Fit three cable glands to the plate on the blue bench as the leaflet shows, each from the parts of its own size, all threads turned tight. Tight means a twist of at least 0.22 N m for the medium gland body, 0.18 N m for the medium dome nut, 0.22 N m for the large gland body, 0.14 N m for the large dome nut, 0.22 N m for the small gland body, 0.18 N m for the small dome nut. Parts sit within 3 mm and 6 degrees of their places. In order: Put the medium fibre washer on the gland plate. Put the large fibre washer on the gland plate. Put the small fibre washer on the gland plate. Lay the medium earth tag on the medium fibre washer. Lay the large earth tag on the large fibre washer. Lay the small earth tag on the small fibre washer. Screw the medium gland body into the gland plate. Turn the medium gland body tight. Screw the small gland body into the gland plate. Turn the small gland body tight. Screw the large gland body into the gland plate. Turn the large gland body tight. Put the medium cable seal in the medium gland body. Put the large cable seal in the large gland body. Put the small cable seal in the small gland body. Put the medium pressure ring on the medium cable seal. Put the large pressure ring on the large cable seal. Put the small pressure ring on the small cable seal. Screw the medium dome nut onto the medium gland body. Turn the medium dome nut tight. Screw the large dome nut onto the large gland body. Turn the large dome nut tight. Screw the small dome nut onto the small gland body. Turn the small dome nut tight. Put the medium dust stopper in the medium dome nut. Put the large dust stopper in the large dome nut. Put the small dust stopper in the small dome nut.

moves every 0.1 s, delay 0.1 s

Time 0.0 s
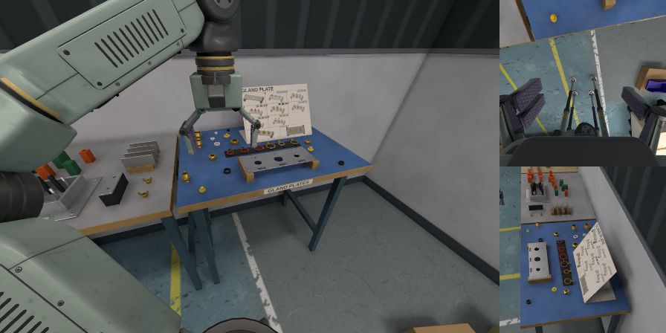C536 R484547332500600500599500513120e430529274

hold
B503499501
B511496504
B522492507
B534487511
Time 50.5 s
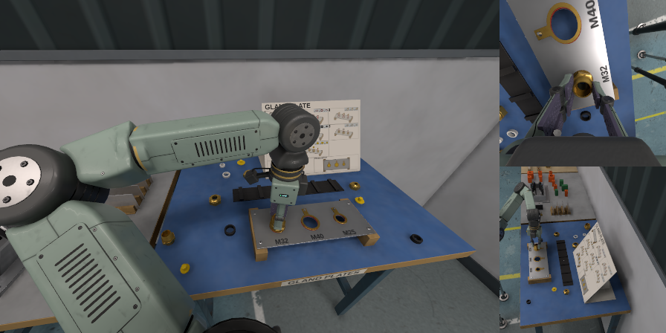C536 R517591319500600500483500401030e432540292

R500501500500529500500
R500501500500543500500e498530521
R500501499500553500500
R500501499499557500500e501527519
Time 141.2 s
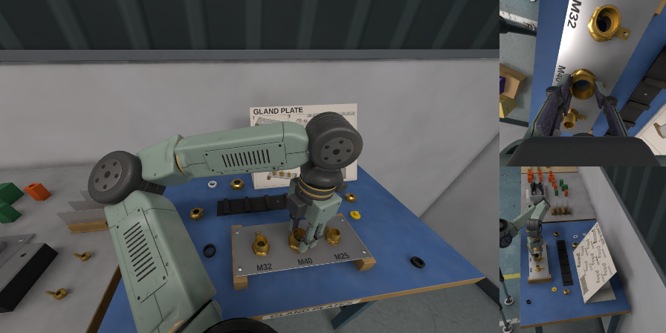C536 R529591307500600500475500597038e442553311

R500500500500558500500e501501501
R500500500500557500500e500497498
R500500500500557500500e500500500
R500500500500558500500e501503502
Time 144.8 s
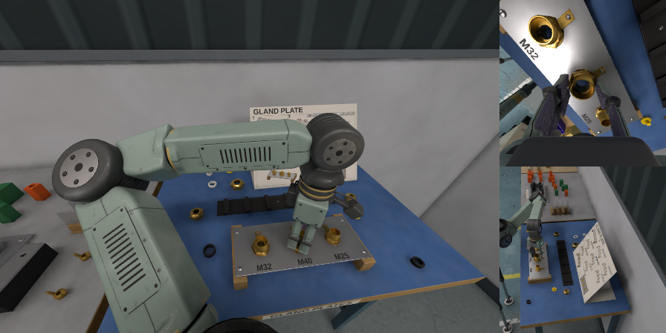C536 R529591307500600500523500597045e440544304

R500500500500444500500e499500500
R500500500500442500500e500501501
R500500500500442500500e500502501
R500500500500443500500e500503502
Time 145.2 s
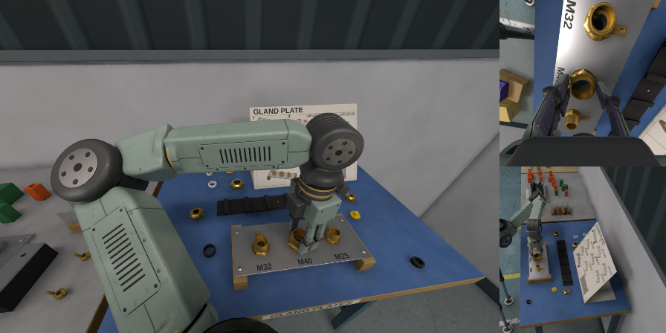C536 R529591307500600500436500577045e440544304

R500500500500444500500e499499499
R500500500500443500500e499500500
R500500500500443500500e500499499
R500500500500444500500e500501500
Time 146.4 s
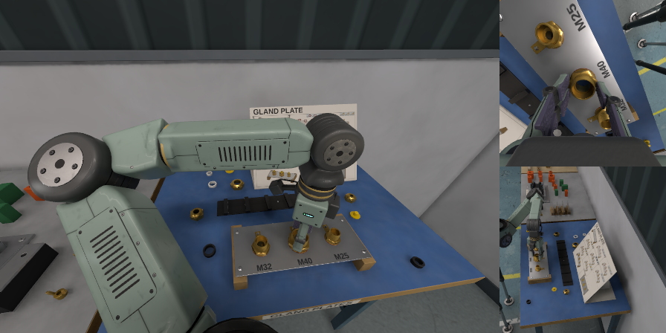C536 R529591307500600500461500408045e439539300

R500500500
R500500500500501500486
R500500500500506500500
R500500500500513500500
R500501500500522500500
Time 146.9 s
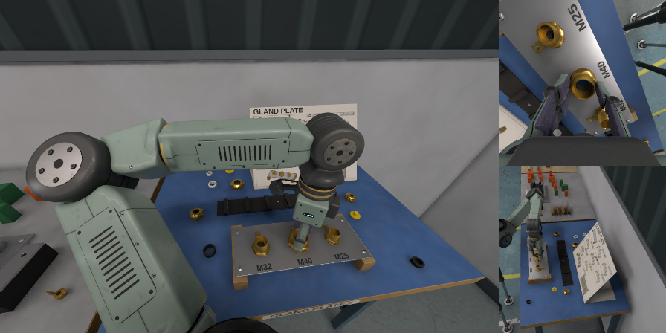C536 R529591307500600500456500410038e439540301

R500501500500531500500e503522517
R500501500500543500500
R500501500500552500500
R500501500500556500490e506523517
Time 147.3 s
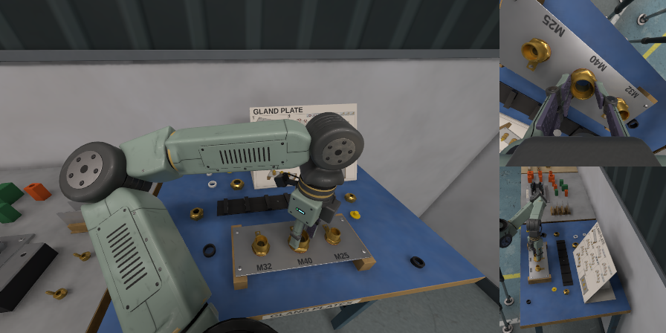C536 R529591307500600500418500443038e441550309

R500501500500557500500e502509506
R500501500500558500500e500501501
R500501500500557500500e500503502
R500501500500557500500e500501501
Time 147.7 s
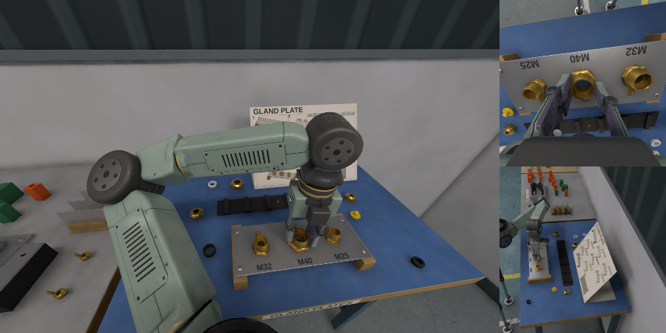C536 R529591307500600500402500521038e442554311

R500501500500556500500e500501500
R500501500500557500500e500499499
R500501500500557500500e500501500
R500501500500556500500e499499499
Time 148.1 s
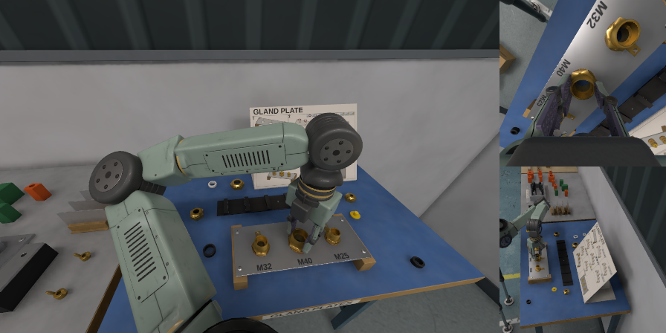C536 R529591307500600500448500585038e442553311

R500501500500558500500e500502501
R500501500500556500500e501503502
R500501500500556500500e500501501
R500501500500558500500e499497498
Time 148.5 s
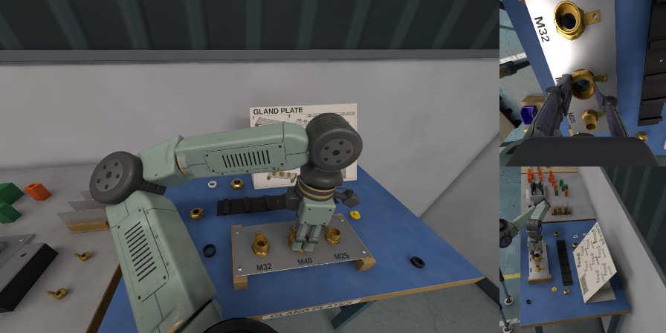C536 R529591307500600500526500597038e442554312

R500501500500557500500e499498498
R500501500500556500500e501503502
R500501500500557500500e500501501
R500501500500557500500e500500500
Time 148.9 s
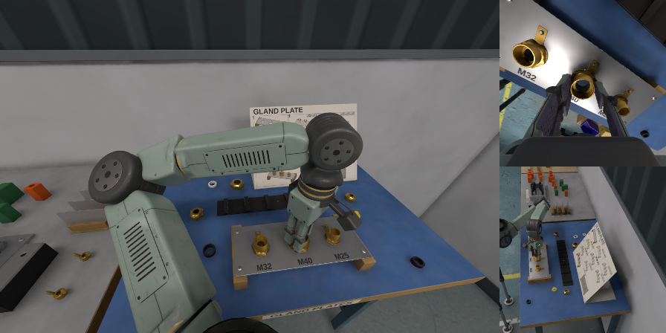C536 R529591307500600500589500546038e442554312

R500501500500556500500e500500499
R500501500500556500500e500501500
R500501500500558500500e499497498
R500501500500558500500e500500500
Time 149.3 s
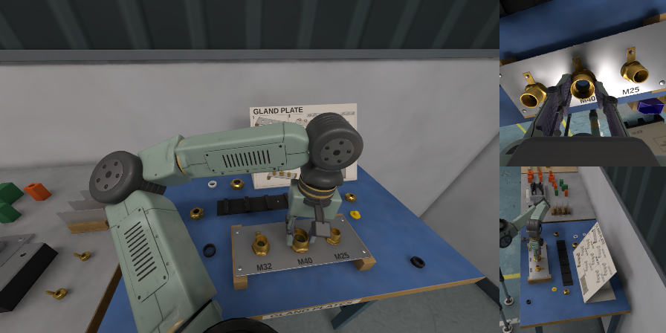C536 R529591307500600500595500468038e442553311

R500501500500557500500e501504503
R500501500500556500500e504512508
R500501500500553500500e503511507
R500501500500535500500
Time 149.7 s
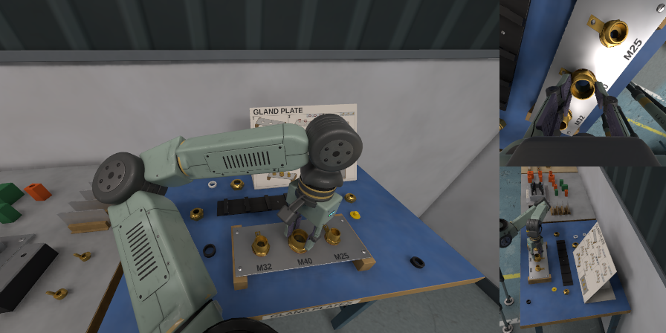C536 R529591307500600500542500409038e443556313

R500501500500514500500
R500501500500503500500e499499499
Re499497498
hold
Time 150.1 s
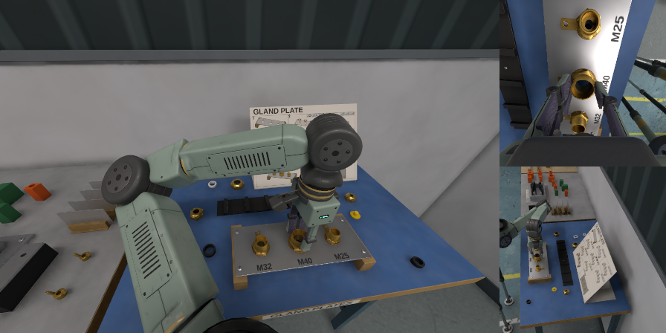C536 R529591307500600500521500402038e443557314

R500501500500498500510
R500501500500494500507
R500500500500488500500
R500499500500478500500
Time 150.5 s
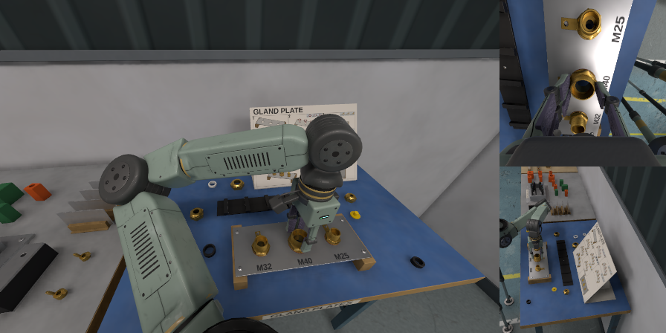C536 R529592307500600500529500404045e442555313

R500499500500468500500
R500500500500456500500e493471479
R500500500500448500500
R500500500500443500500e496483486
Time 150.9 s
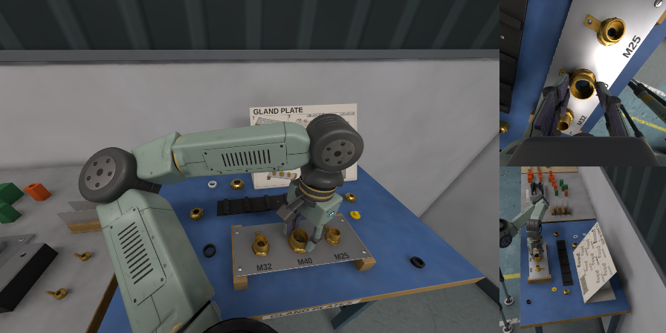C536 R529592307499600500571500429045e440544305

R500500500500444499500e499498497
R500500501500443499500e499503501
R500500500500442500500e500502502
R500500500500442500500e501502502
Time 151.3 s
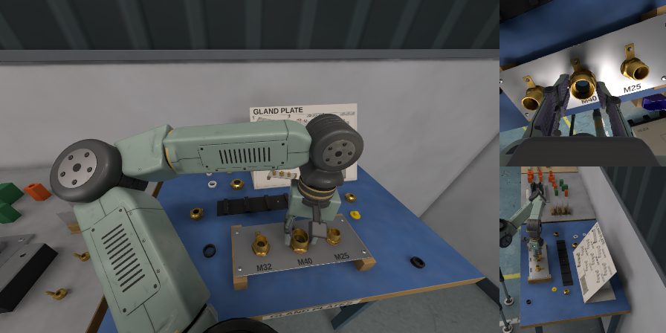C536 R529591307500600500599500514045e440544304

R500500500500444500500e501502502
R500500500500444500500e500499499
R500500500500442500500e500500500
R500500500500442500500e500499499
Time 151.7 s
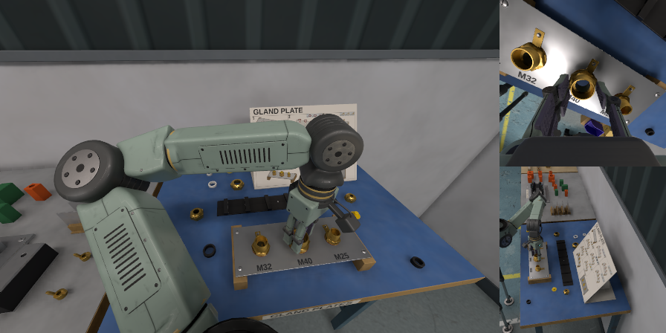C536 R529591307500600500566500575045e440544304

R500500500500443500500e500501500
R500500500500443500500e500503502
R500500500500444500500e500501501
R500500500500442500500e499496497
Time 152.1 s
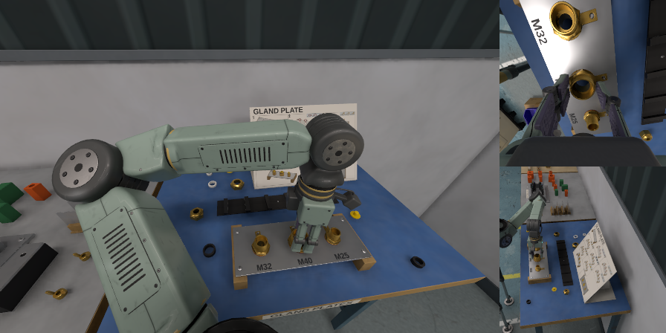C536 R529591307500600500491500600045e440544305

R500500500500442500500e499498498
R500500500500443500500e499500499
R500500500500443500500e500500500
R500500500500443500500e500502502
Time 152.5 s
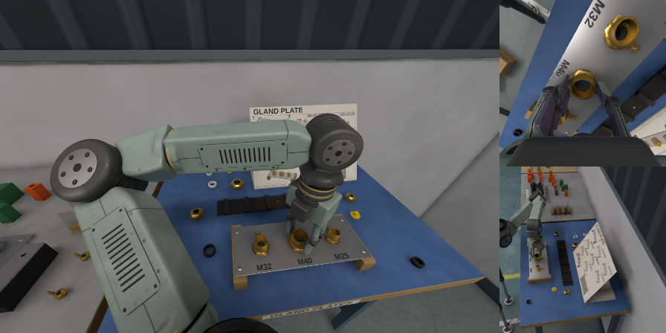C536 R529591307500600500420500560045e440543304

R500500500500444500500e500501501
R500500500500444500500e500502501
R500500500500442500500e500499499
R500500500500443500500e500500500
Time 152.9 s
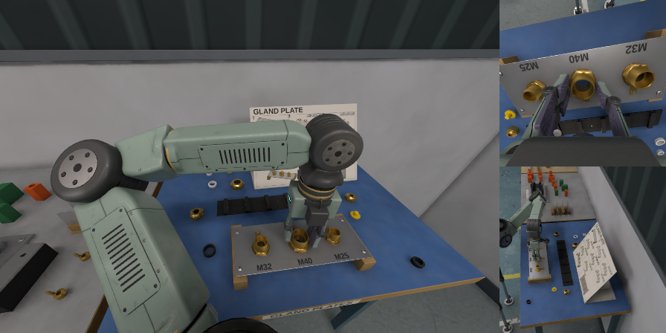C536 R529591307500600500401500483045e440544304

R500500500500443500500e500498499
R500500500500444500500e499490492
R500500500500448500500e499489492
R500500500500466500500
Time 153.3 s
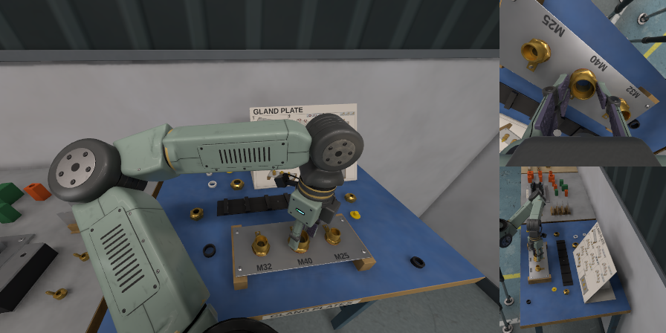C536 R529591307500600500445500417045e439541302

R500500500500487500500
hold
hold
R500500500500506500486e500507505
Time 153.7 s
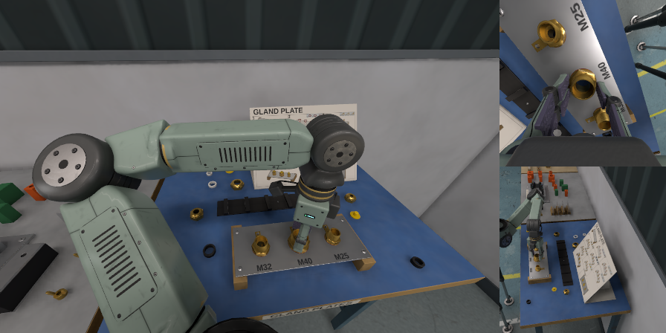C536 R529592307500600500463500407045e439540301

R500500500500512500500
R500500500500522500500
R500500500500531500500
R500500500500543500500e505530522
